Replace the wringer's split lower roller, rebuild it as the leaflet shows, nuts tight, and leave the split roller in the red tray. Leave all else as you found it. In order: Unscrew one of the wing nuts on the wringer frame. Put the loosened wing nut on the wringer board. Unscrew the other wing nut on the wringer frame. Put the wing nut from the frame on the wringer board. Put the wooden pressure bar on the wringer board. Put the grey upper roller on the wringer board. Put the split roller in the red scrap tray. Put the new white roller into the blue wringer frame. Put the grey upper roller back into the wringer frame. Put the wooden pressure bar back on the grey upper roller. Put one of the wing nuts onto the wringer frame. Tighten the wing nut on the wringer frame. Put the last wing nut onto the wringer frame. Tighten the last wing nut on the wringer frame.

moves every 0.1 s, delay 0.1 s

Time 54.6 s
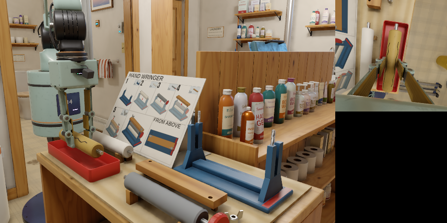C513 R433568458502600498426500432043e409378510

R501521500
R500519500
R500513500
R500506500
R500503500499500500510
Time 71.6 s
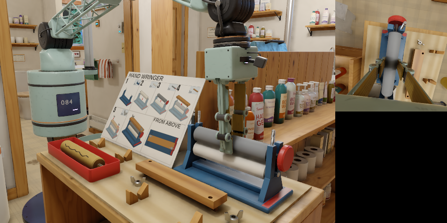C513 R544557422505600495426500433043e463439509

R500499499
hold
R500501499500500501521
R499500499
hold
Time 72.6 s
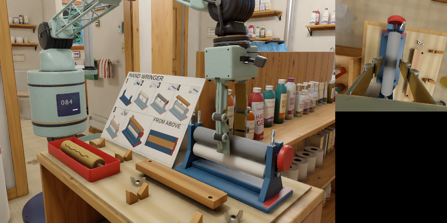C513 R544556422504600495426500432064e463439509

R492464498
R478469488
R462485479500500500508
R453504475
R451513479
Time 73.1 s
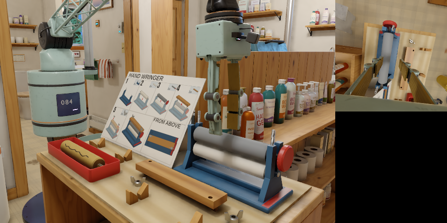C513 R532544416505600494426499432064e454426507

R457525487
R461536495
R467541500
R473537503
R480527503
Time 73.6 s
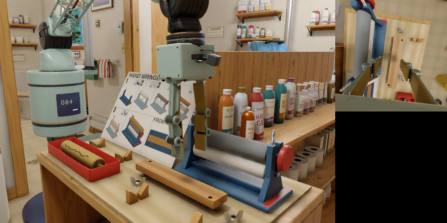C513 R514558412505600495426501432072e446423503

R485519502
R491511501
R496506501
R499502501
hold
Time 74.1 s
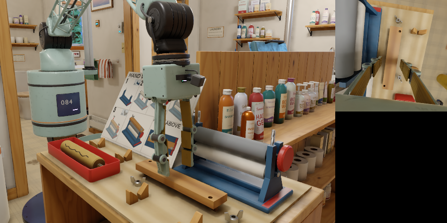C513 R507567413505600495426500432072e444423501

hold
hold
R500505498
R501510496
R501519496
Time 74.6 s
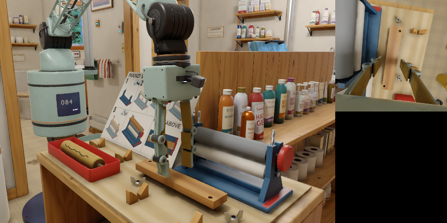C513 R507569412505600495426500432072e444425500

R500523498
R500520499
R500514499
R500507500
R500504500500500499464
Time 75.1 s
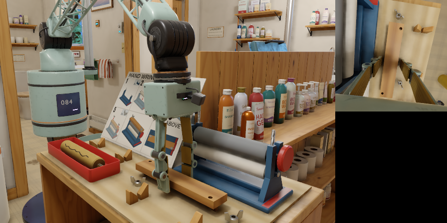C513 R507578412504600495426500432072e446431498

hold
R500501500500500500500
hold
hold
hold
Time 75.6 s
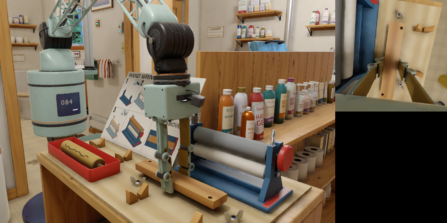C513 R507578412505600495426500432049e445431498

hold
hold
R500494499
R501486500
R502472500
R505461500
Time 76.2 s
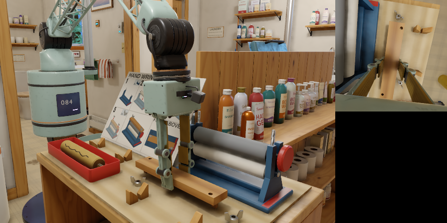C513 R507575412505600495426500432048e445430499

R511454500
R517451500
R521450500
R522450500
R525452502
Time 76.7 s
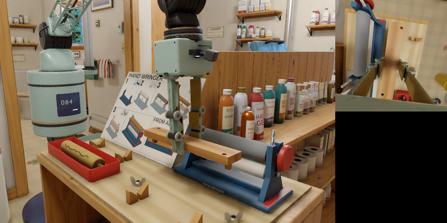C513 R514550412505600495426500432048e446420503

R529457506
R536466512
R540476517
R541488520
R537496521
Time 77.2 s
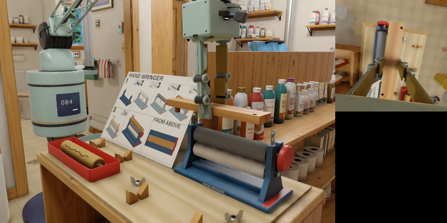C513 R533532418504600495426500433048e455422510

R527500516
R518501511
R510501506
R505500503
R502499501
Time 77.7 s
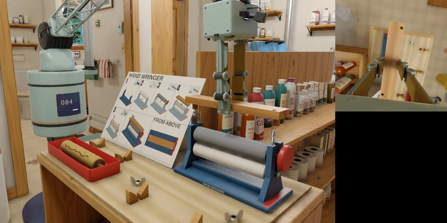C513 R542532423504600495426500433048e460425513

hold
hold
hold
R500507500
R500515499
R500527498
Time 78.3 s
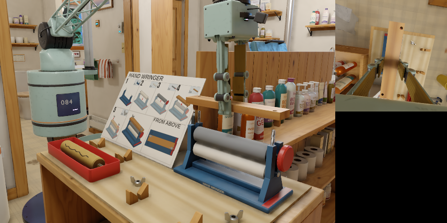C513 R543533423505600495426500432048e460426513

R500532499
R500530500
R500524500
R500511499
R499504500
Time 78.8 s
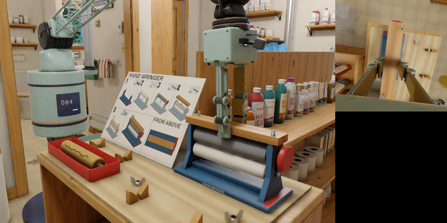C513 R543547423505600496426500432048e462432511

hold
hold
R500500499
hold
R500500499500500500520
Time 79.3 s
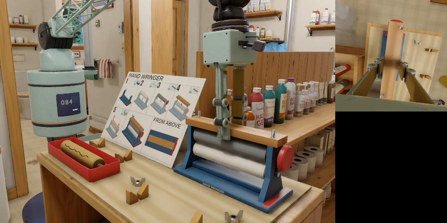C513 R543548423505600495426500432048e462433511

hold
R500499500
hold
R500498501
R499495500
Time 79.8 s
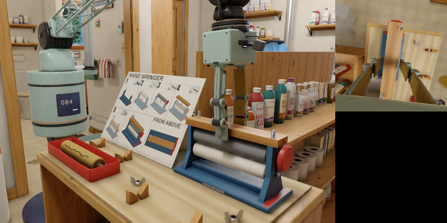C513 R543548423505600495426500433069e462433511

R499489500
R497478497500499500500
R493471493499498499469
R486477481498494496500
R480491469497489493500
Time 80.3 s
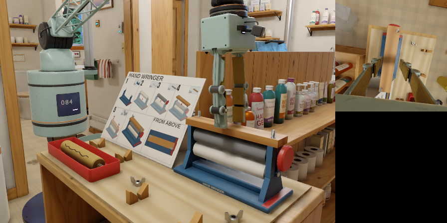C513 R540537420507600493429500430067e458425511

R477503458496486491500
R478508457495485489500
R485514460494485489500
R491522464494486489500
R500531468495486490500
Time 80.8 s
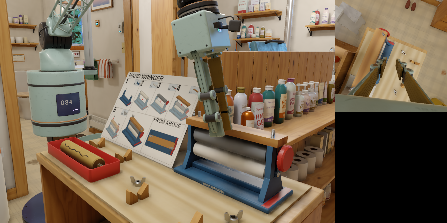C513 R531541401523597490448504415038e447424502

R504536470495486489500
R507541471494485489500
R507541471493486488500
R508539474494487489500
R507535476495489490500
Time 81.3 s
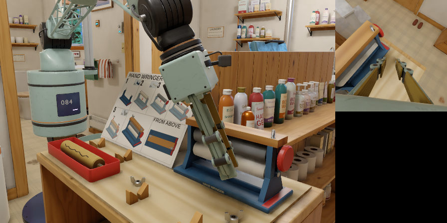C513 R533561386542590491474503403038e439449489

R506526482496492492500
R505519487497494493500
R503510492497497495500
R502507495498498497500
hold
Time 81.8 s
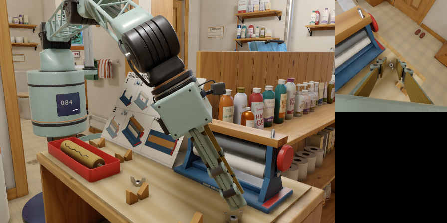C513 R535570380550586492484500401038e437463485

R501502499
hold
hold
R500504499
R500509498
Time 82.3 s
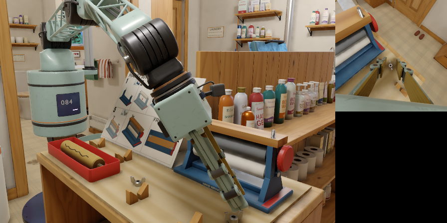C513 R535571379550586492484500401038e437465485

R501516498
R501518498500500499500
R501515499
R500512499
R500506500
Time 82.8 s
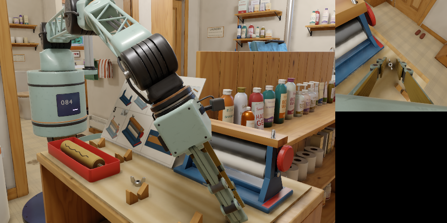C513 R535578379551586492485500401038e437473484

R500503500500500500471
R500501500
R500501500
R500501500
hold
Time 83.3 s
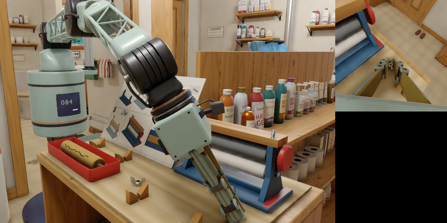C513 R535579379551586492485500401017e437473484

hold
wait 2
R500494500
R501485500
R503469502500501500500
R506457506500502501500
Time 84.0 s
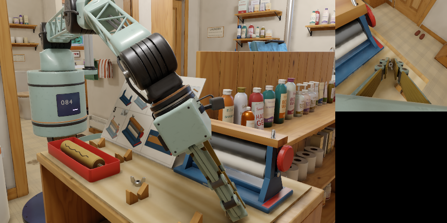C513 R535575378551585492484500401017e436471484

R511449510500504501500
R516447514500506502500
R519447515501507502500
R519446515501507501500
R521448517500508501500
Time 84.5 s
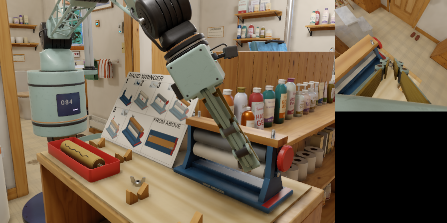C513 R543549384550585487475500403017e440445490

R524454519500508501500
R528466523500508501500
R530480524500507501500
R526494521500506500500
R518498514500504500500
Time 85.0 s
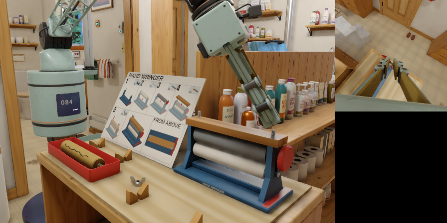C513 R558532396547586479461500408017e449426503

R509500508
R504500504
R501500501
hold
hold
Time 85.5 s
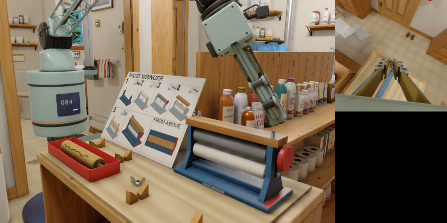C513 R560532398547586479460500409017e451425505

R500503500
R500507499
R500510499500501500500
R500511499
R500509500
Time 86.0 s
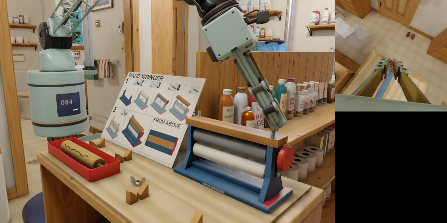C513 R560535398547586479459500409017e451427504

R500511500
R500511499
hold
hold
R499500498500500500516
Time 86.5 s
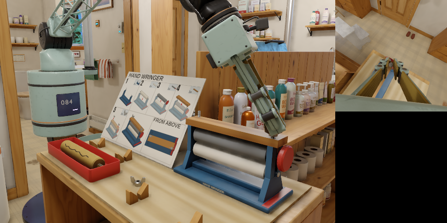C513 R560538398547586479459500409017e452428504

hold
R499499498
hold
R501495501
R500490502
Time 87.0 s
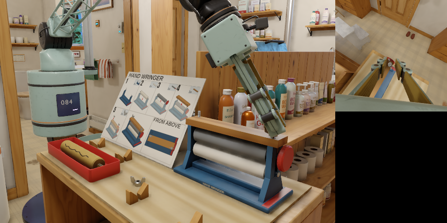C513 R560537397547586479459500409033e451428504

R499481507
R497477512500500500467
R497481517
R496490517
R498497513
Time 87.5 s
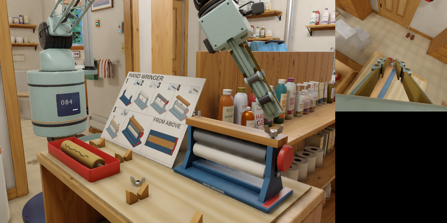C513 R559529403548585478459500409025e450419507

R499498507
hold
R500501501
hold
hold
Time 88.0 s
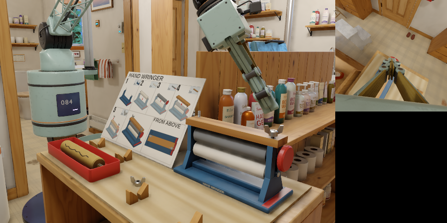C513 R559528405547586479459500409000e450414510

R500506500
R500512500
R500518500
R500520500
R500518500
R502514500
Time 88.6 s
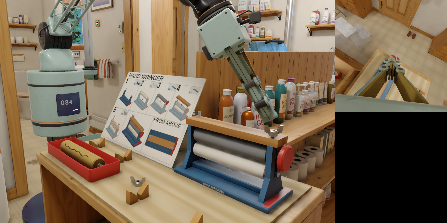C513 R559536405547586479459500409000e451419508

R509508497
R517504493
R522502487
R520500483
R507500475
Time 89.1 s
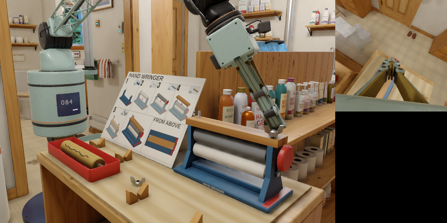C513 R565539402546586480459501409000e455432506

R494502469
R483502471
R480501479
R473500496
R467499509
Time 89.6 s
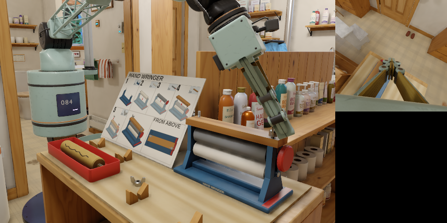C513 R562539391546586480459501409000e452441500

R470499518
R482500523
R499500529
R511500532
R520499524
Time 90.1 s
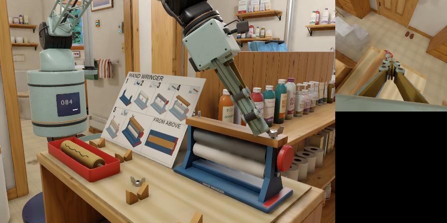C513 R552539401548585478458500409000e447417506

R525500511
R530500496
R533500487
R524501479
R507502474
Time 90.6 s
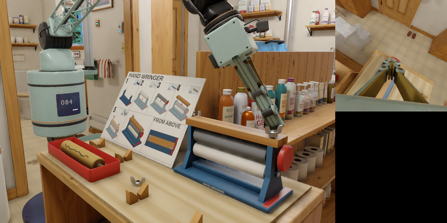C513 R566538402546587480459500409000e456432506

R494502469
R487503469
R479503480
R473501496
R468498509
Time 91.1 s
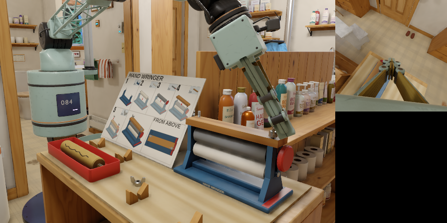C513 R560539391547586480459501409000e451437500

R469500515
R483500524
R499499529
R512500529
R518500526
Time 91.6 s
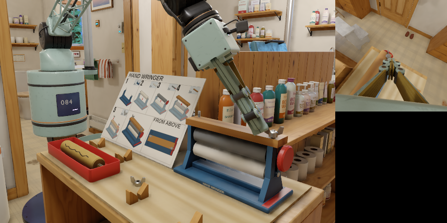C513 R552539401548585478458500409000e447417506

R527499512
R532500495
R532501485
R525501481
R508500474
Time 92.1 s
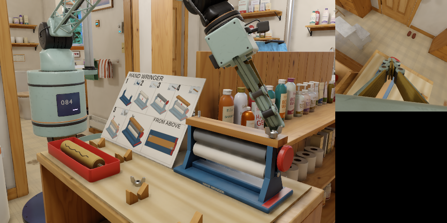C513 R564539403546586479459500409000e454427507

R495503468
R484504471
R480503478
R473500495
R467498508
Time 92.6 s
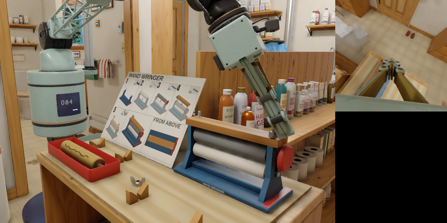C513 R560539391546586480459501409000e451437500

R471499518
R483500522
R499501528
R511500531
R520499524
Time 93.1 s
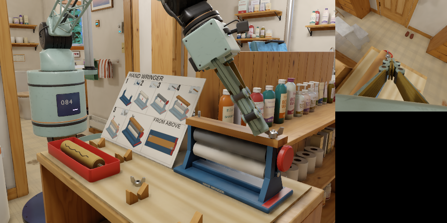C513 R552539401548585478458500409000e447417506

R525500512
R530501496
R534500487
R525501479
R508501475
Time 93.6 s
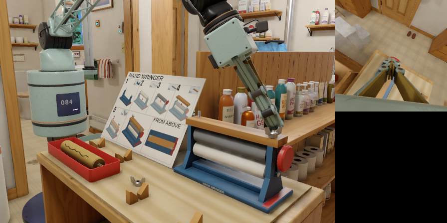C513 R566539402546586479459500409000e456431506

R495502469
R487502468
R478502479
R473501496
R469498509
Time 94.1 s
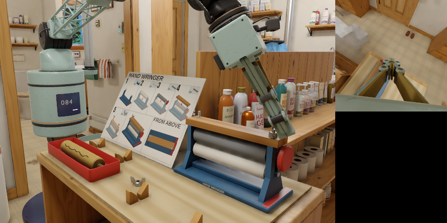C513 R560539391546586480459501409000e451436500

R469500515
R484500523
R500500528
R512501529
R518500526
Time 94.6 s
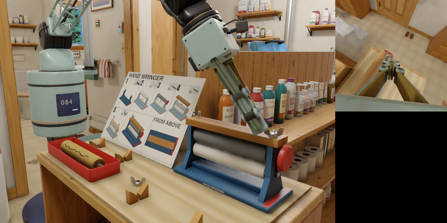C513 R551539399548585478458500409000e446419505

R527501513
R533503497
R531503488501499501500
R524505487
R514504488
